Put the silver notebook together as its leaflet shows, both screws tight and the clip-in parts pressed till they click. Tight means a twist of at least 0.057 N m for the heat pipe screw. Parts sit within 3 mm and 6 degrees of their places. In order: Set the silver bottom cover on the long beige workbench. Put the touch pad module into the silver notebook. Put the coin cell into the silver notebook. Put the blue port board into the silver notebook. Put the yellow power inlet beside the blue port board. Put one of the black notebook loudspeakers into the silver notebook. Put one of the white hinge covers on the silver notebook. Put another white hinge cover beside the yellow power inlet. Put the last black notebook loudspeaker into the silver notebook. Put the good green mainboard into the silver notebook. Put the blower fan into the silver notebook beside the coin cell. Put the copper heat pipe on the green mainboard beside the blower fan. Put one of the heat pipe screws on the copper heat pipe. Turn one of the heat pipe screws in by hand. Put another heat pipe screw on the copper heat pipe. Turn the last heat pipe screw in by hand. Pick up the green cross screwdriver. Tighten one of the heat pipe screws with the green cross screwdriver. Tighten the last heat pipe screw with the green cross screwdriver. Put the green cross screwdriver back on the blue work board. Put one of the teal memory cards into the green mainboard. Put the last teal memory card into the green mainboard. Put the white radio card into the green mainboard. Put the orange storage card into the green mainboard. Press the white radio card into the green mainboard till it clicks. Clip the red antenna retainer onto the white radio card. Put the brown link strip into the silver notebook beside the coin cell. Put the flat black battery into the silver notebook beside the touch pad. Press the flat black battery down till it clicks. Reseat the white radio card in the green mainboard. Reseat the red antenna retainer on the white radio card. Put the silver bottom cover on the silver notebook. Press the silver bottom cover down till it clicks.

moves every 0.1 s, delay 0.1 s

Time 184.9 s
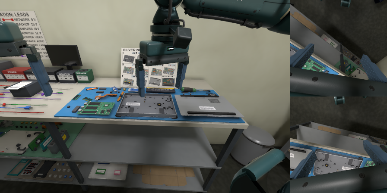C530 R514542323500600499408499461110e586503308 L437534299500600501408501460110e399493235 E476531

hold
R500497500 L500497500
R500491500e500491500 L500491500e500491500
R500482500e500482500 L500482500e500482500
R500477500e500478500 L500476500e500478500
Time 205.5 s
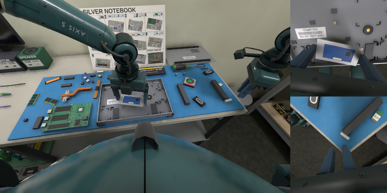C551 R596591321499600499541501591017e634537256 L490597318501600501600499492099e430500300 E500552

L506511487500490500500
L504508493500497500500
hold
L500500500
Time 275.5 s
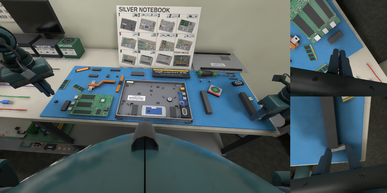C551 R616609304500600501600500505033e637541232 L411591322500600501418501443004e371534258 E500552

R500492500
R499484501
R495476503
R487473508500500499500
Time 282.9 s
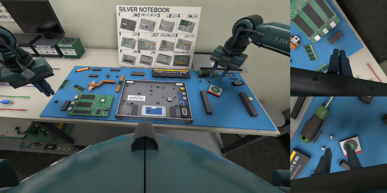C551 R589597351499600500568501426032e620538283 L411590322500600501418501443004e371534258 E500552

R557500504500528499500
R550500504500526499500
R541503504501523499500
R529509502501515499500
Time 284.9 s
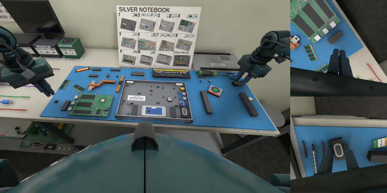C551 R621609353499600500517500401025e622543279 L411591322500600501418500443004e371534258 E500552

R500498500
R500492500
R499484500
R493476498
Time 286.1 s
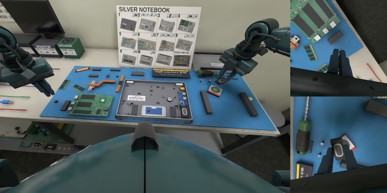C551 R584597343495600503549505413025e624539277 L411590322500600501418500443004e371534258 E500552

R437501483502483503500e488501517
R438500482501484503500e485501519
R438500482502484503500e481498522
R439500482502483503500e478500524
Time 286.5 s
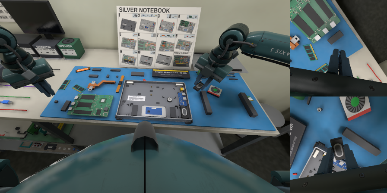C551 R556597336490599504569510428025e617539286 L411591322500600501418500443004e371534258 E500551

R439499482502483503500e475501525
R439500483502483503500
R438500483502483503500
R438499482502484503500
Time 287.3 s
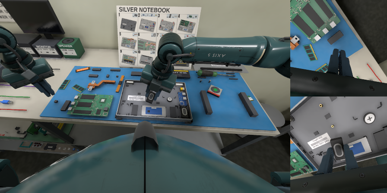C551 R502597321480598503594520472025e584540308 L411591322500600501418500443004e371534258 E500552

R452500486503483503500
R462503489502489502500
R474505493
R487503496
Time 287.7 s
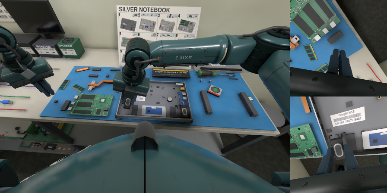C551 R483598315477597502597523492025e569541311 L411590322500600501418500443004e371534258 E500552

hold
hold
hold
hold
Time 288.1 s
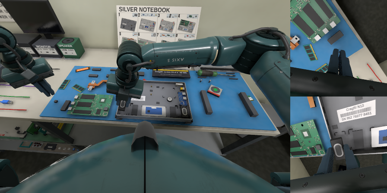C551 R481598315477597502597523491025e568541311 L411590322500600501418501443004e371534258 E500552

hold
R500508500500499500500
R500516501500499499500
R500516500
R500512500
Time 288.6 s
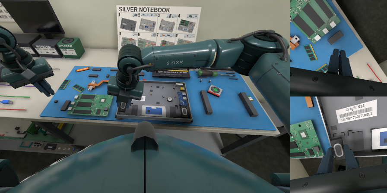C551 R481602315478598501597522492025e568544311 L411590322500600501418500443004e371534258 E500552

R500507500
R501504500
R501503500
R500503500500500500510
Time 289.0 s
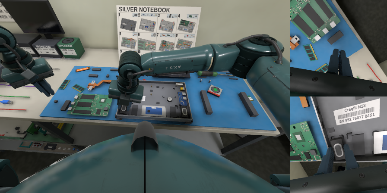C551 R481605315478598502597522492025e568545311 L411590322500600501418501443004e371534258 E500552

R500502500500500500506
hold
hold
R500499500
R501494500
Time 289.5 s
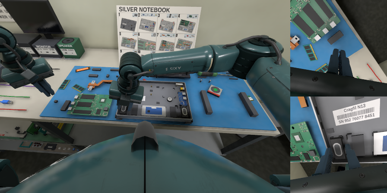C551 R481606315478598502597522492031e568545311 L411590322500600501418501443004e371534258 E500552

R502490500500500499500
R501493500500500494500
R499499500499500488500
R497501501499500485500
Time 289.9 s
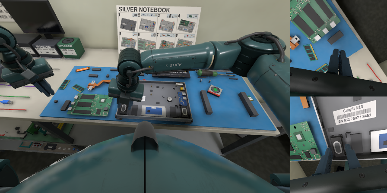C551 R481603315484599501598516492031e563542312 L411590322500600501418500443004e371534258 E500552

R498501501499500486500
R499500500500500491500
hold
hold
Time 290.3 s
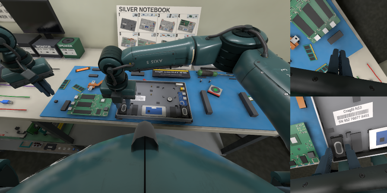C551 R481603315501600500600499492031e555540312 L411590322500600501418500443004e371534258 E500552

R500500500500500500476
hold
hold
hold
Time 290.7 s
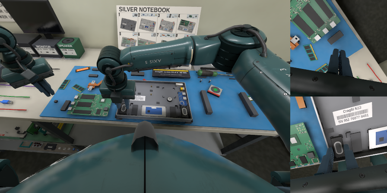C551 R481603315501600500600499492020e555540312 L411590322500600501418501443004e371534258 E500552

hold
hold
R500501500
R500504500
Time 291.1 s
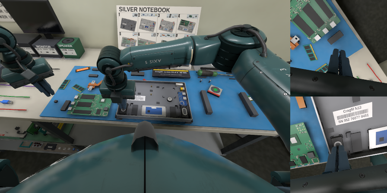C551 R480603315501600500600499492003e555540312 L411590322500600501418501443004e371534258 E500552

R500507500
R500507500
R500505500
R501506500
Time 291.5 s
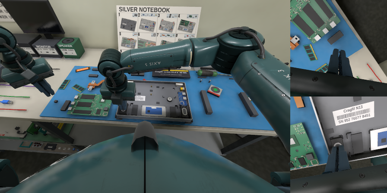C551 R480605315501600500600499492003e554541312 L411590322500600501418501443004e371534258 E500552

R501507500
R501509500
R501511500
hold
hold
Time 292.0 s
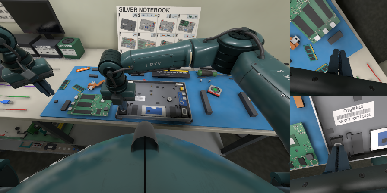C551 R480606315500600500600500492003e554541312 L411590322500600501418501443004e371534258 E500552

R501502500 L511502499500504500519
R502494500 L524503497500509500500
R508482501 L535504496500513500500
R518473501 L542504495500516500500
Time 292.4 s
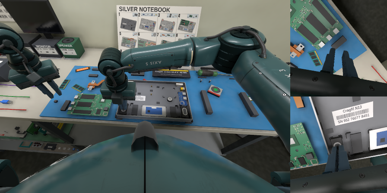C551 R482602315501600500600499492003e556539312 L420592321500600501412500453023e373533262 E500552

R535479502 L548506494500519500500
R550489504 L552507493500520499500
R558494505 L554507493500520499500e522492536
R560496504 L552506493500520500500
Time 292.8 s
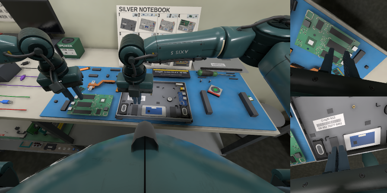C551 R502596316500600501600500492003e576535310 L443595318500600501402500481023e380531276 E500552

R560497504499500500500 L545506494500520500500
R560497504 L539507495499519499500
R560497504 L528508496500511499500
R561497504e551496467 L519510497500504500500
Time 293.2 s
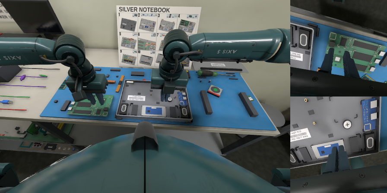C551 R528594318500600500600500492003e601535299 L460598315500600501400500506023e390530289 E500552

R560496504 L509507499
R559496504
R560497505 L500500500
R560497505
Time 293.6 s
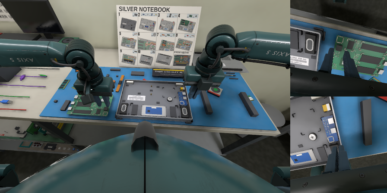C551 R555592320500600500600500492003e620535282 L462599315500600500400500507023e392531291 E500552

R561497505
R559497504
R555497504
R548497504
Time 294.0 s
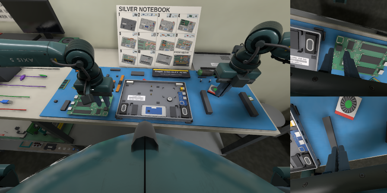C551 R581591321499600500600501492003e630537265 L462599315500600500400500507023e392531291 E500552

R540498503e508498479
R530499502
R516499502
R505500501
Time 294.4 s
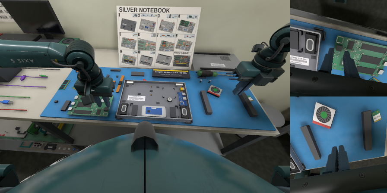C551 R594591322499600500600501492003e633537258 L462600315500600500400500507023e392531291 E500551

hold
hold
L499508501
L499516501
R500500500 L499516500
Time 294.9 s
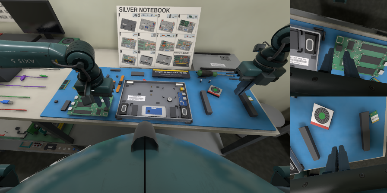C551 R594591322500600500600500492003e633537258 L462602315500600500400500507023e392533291 E500552

L500512500
L500508500
L500505500
hold
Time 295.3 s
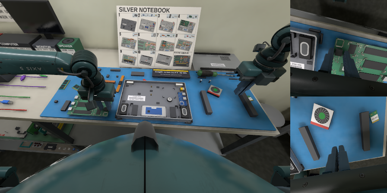C551 R594591322500600500600500492003e633537258 L462607315500600500400500507023e393535292 E500552

L500500500500500499484
hold
L500500500
hold
